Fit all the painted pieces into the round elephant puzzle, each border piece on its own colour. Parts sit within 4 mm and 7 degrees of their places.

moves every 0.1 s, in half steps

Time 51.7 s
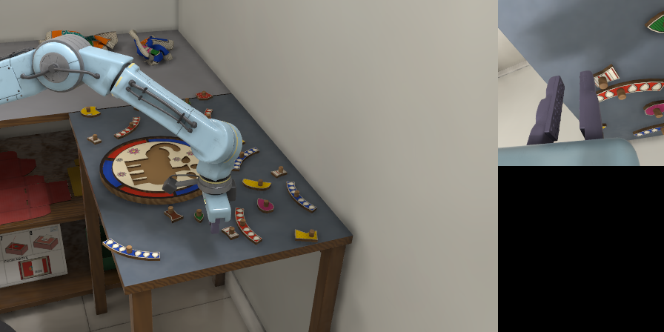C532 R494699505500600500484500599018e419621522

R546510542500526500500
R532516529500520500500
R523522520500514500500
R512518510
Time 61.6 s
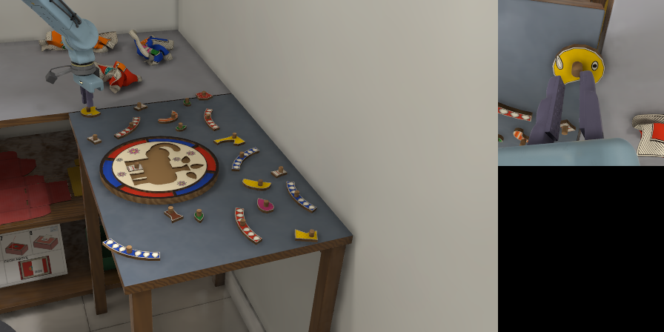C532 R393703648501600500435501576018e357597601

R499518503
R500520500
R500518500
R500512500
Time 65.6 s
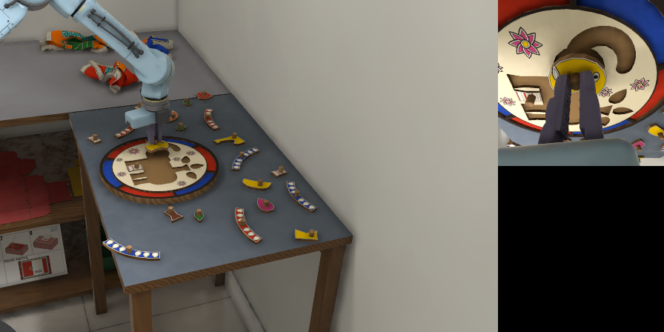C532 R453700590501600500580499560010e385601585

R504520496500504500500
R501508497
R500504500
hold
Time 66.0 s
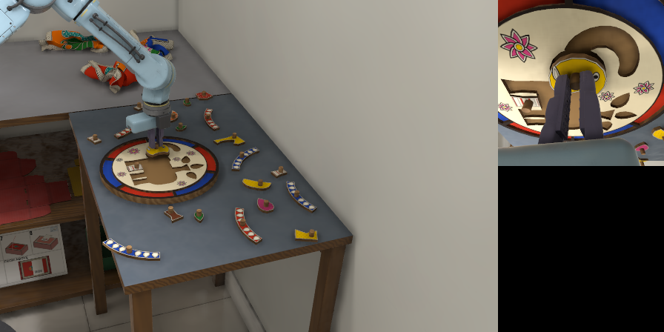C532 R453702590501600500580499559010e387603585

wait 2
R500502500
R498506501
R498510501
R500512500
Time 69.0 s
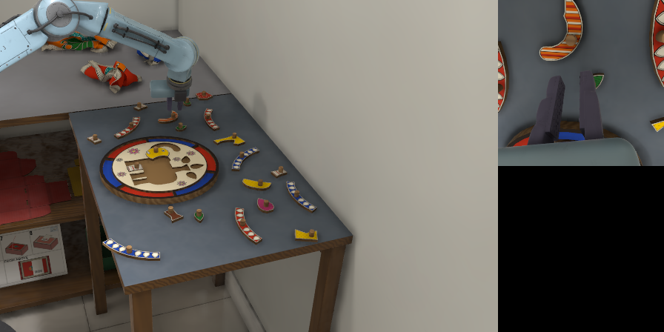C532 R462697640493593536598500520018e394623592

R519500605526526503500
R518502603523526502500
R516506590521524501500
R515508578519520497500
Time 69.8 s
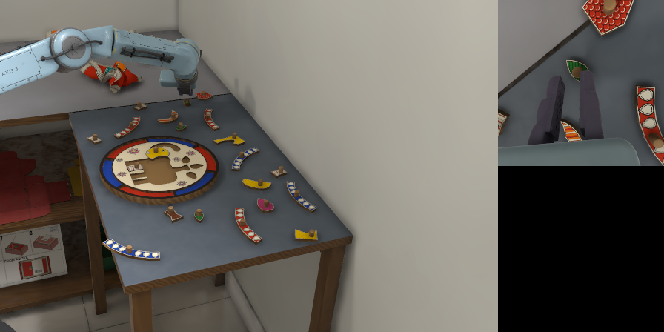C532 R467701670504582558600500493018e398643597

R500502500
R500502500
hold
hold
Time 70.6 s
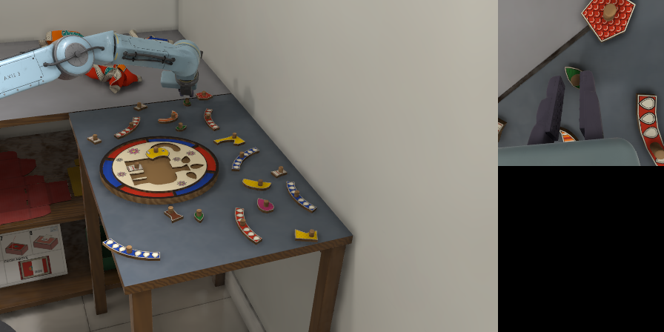C532 R467703672504581558600500494018e399648597

R500522500
R500512500
hold
hold
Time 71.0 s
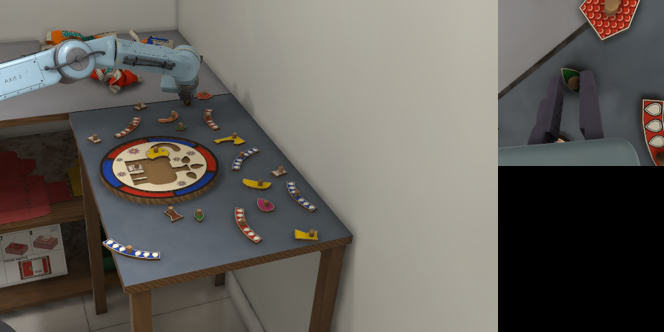C532 R467707672504581558600499494018e399650597

R500502500500500500482
hold
hold
hold
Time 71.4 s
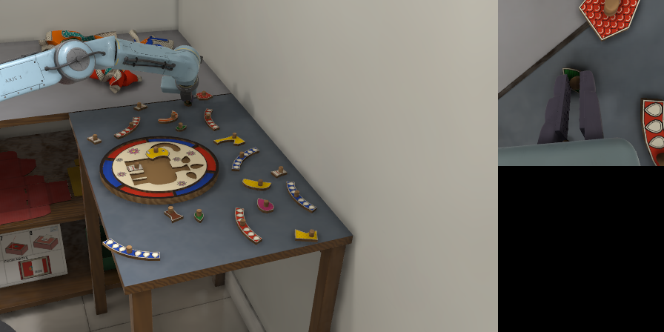C532 R467707672504581558600499494011e399650597

hold
hold
R499476498
R501454493500502500500
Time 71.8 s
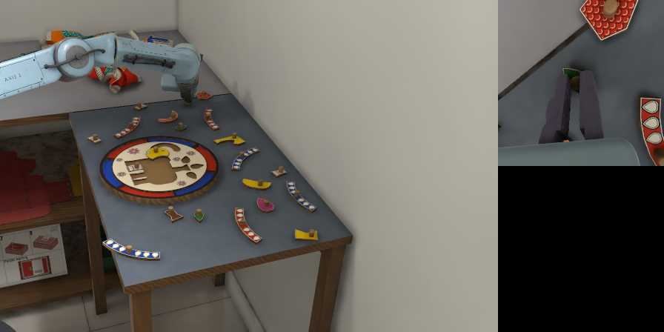C532 R467703672504581558600499493010e399649597

R501450475500506500500
R504464455501508502500e480426501
R502470443500510500500e476420497
R504482424498514501500
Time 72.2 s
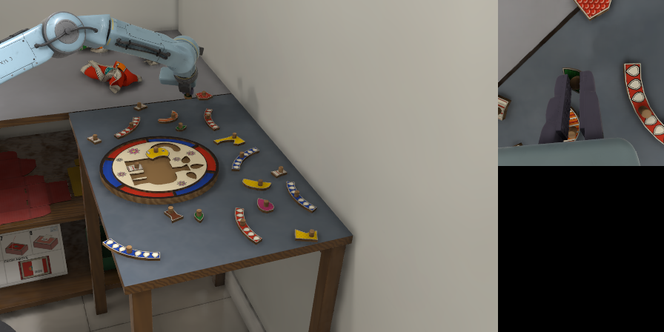C532 R468696662508581558599500486010e395633596

R504492406498516501500
R509498393500518500500
R507500394500520500500
R507502394498520501500
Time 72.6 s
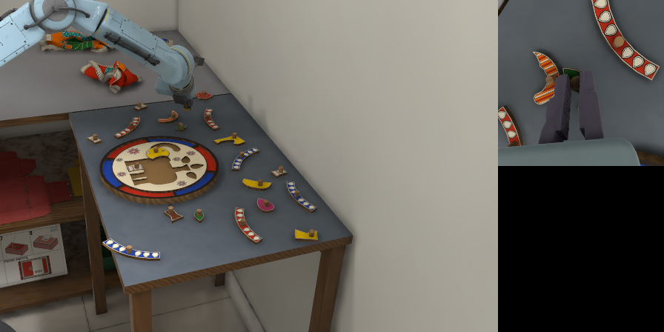C532 R470695638517581556596500472010e393616589

R507502394498520501500
R507500394500520500500e502458463
R509500393500520500500
R509500390498520501500
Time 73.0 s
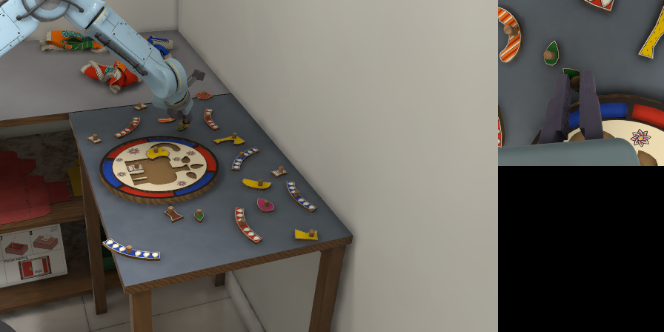C532 R471695615525581553591500458010e394607581

R509500390499520503500
R508500391501520502500
R507502398500518500500
R506504405500516500500
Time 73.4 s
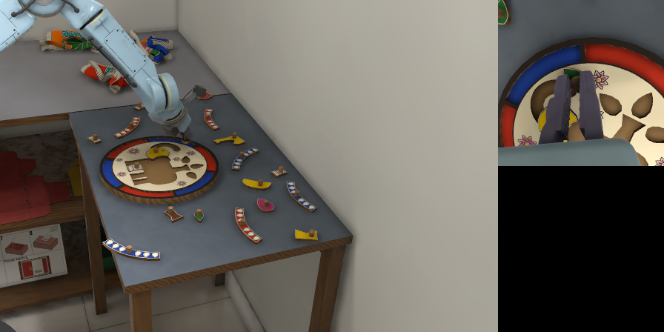C532 R473695591532581549584500445010e396601571

R507508420500514500500
R505518444500512500500
R502526468
R502522486
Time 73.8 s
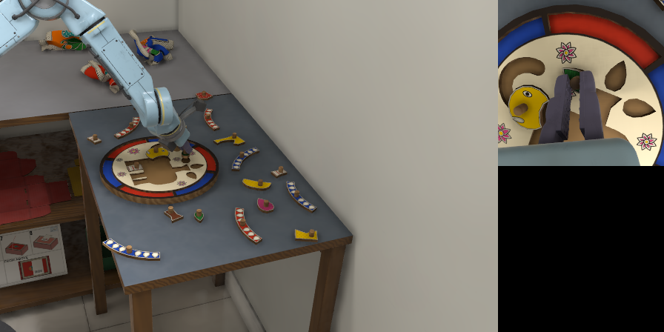C532 R474700581535581547580500440010e399600565

R502512495
hold
hold
hold
R498504501
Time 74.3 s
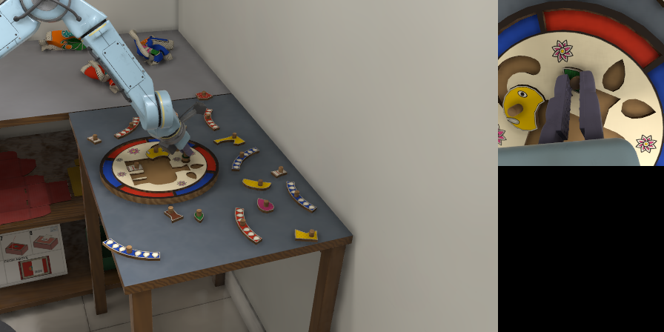C532 R474700580535581547580500440010e400601565

R498508501
R500512500500502500500
R502512499
R500510500
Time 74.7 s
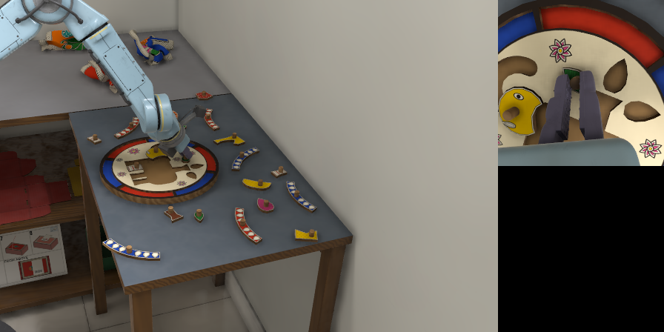C532 R474703580535581547579500439010e400603566

R500506500
hold
hold
R500500500500500500510
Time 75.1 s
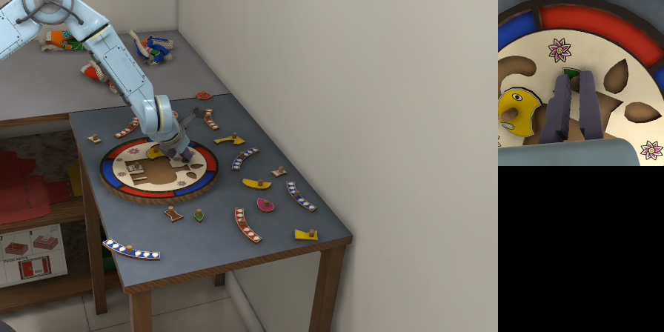C532 R474703580535581547579500439011e401603566

R500500500500500500508
hold
hold
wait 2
R501486497e494494505
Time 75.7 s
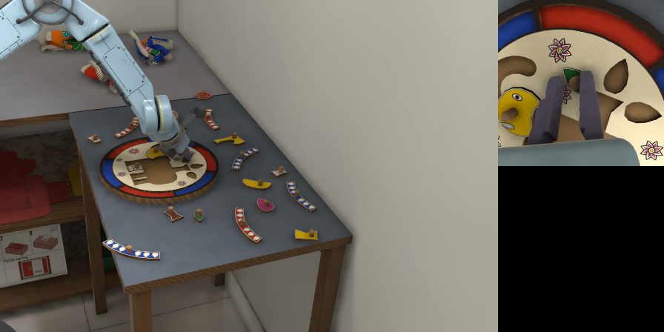C532 R474703580535581547579500439018e401603566

R505470502500498500500
R522470527500494500500
R542482553500490500500
R556492570497488499500
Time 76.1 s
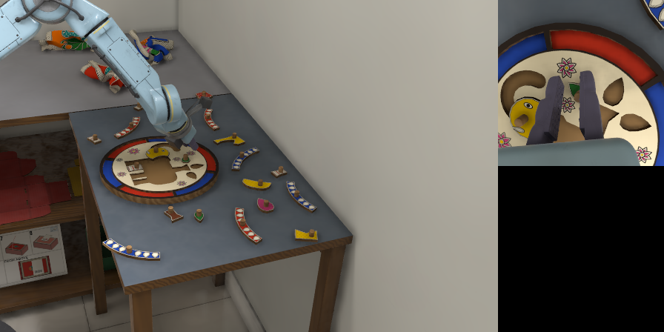C532 R479698586533581548582500443018e400604568

R559496573499486498500
R562498578500484500500
R561502577500486500500
R557502572501488497500
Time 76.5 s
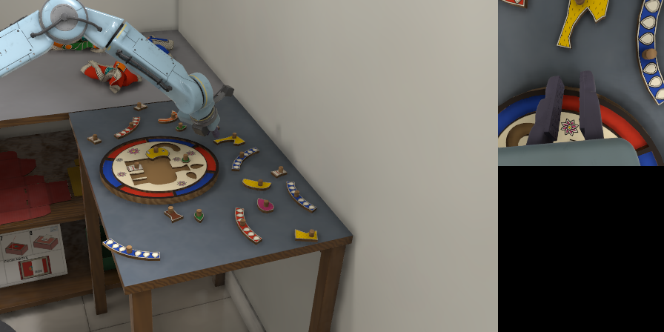C532 R492697602528582550588500452018e406618573

R554500567501488497500
R549504558502488499500
R543510550502490499500
R531516536499494498500
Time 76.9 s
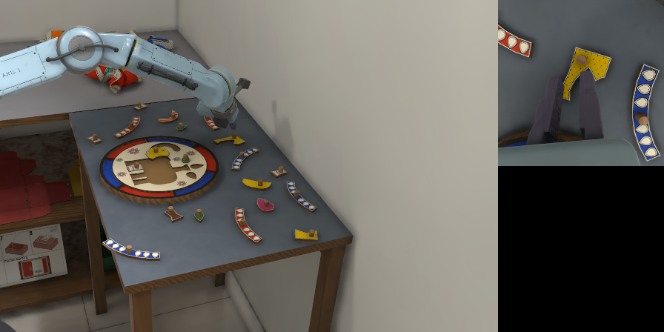C532 R502699616524581553592499460018e413636574

R519518524499496498500
R509512513
R505508502
R502502499502500499500
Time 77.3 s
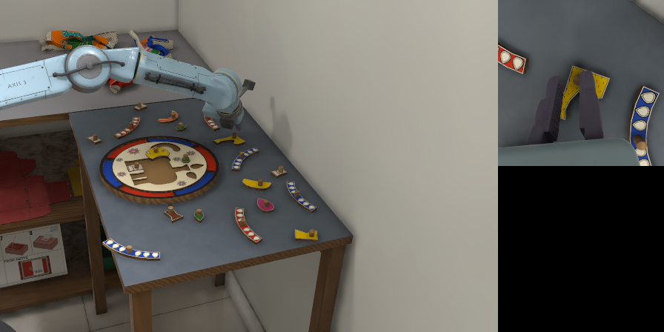C532 R505701619523582553592499462018e415644572

hold
hold
hold
R500506500501500502500
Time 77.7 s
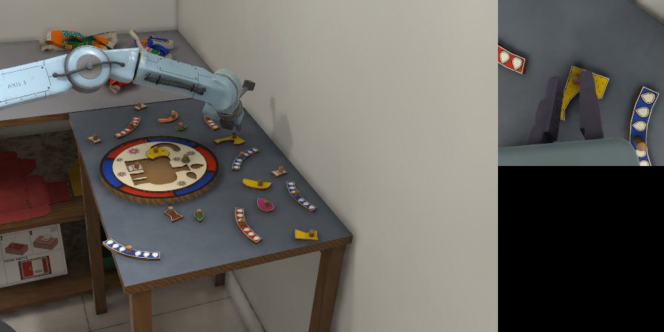C532 R505702619523581554592499462018e415644572

R500512500
R499520498
R500518500
R500516500
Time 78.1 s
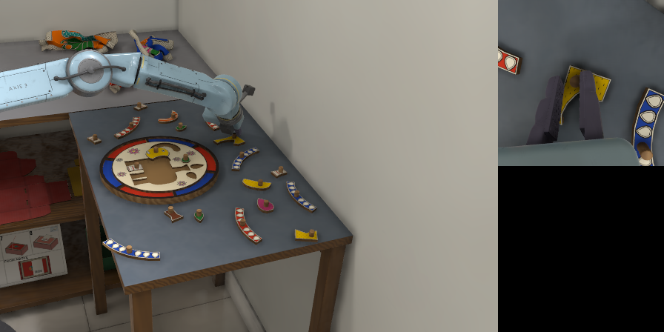C532 R505705619523581554592500462018e416646572

R500512500
hold
hold
R500500500500500500482
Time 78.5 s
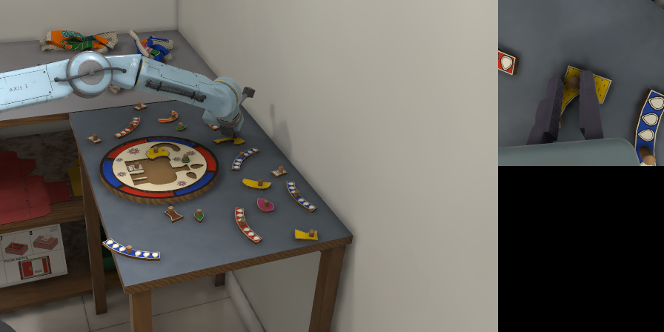C532 R505706619523581554592500462018e416647572

hold
hold
hold
hold
hold
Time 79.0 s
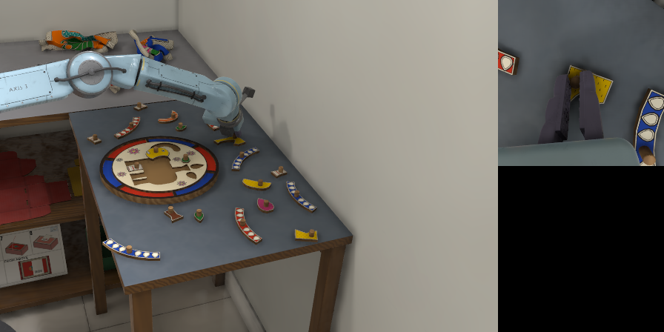C532 R505706619523581554592500462011e416647572

R500476500
R497452499500496500500
R486444498500484500500
R473454496500472500500
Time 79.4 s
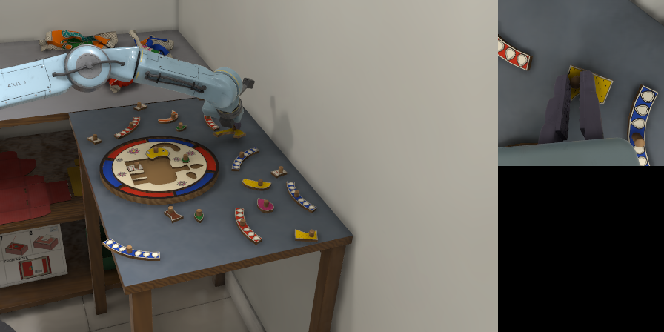C532 R503699619520581555594499466011e416642571

R465474493501464502500
R462490492501462502500
R464500491500462500500
R462500490498460501500
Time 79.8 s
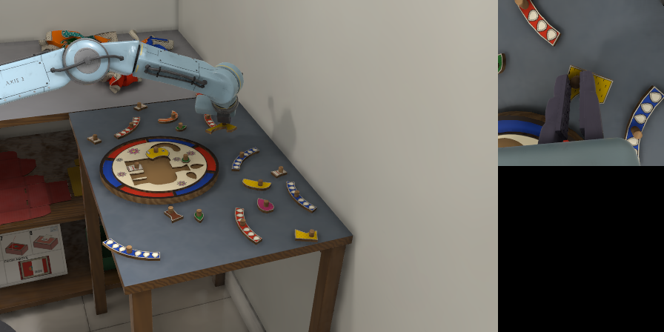C532 R496695617504581558600499493011e416638569

R462502488498462501500
R464502487501462502500
R463498485501462502500
R463500485500462500500
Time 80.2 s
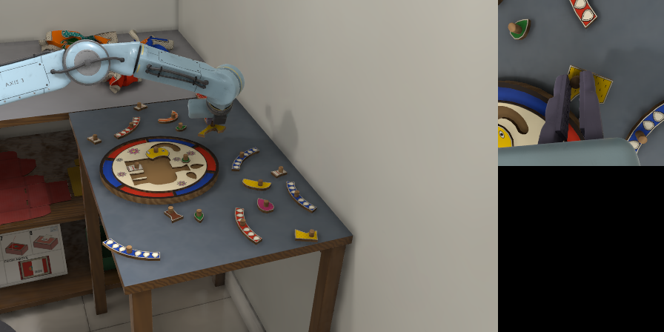C532 R488695614487581557597500522011e417638567

R462500483500462500500
R464500482498462501500
R465500480498462501500
R463500480500460500500e499502503
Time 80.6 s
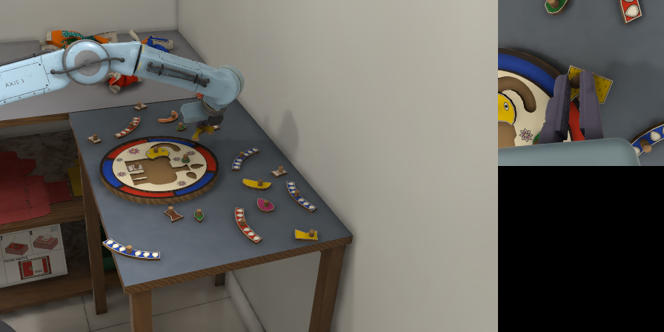C532 R480695610472582550587500549011e417637566

R463498480501462502500
R465500480499462503500
R468500476500462500500
R468502476500462500500
